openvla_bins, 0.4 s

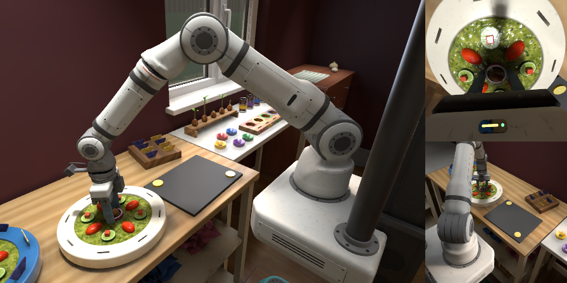R -288 204 784, 3 89 45, -6 -45 89, 50. Base. Camera 1406, 3 -89 -45

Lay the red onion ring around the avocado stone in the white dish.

128 132 130 128 128 128 115 128 128 128
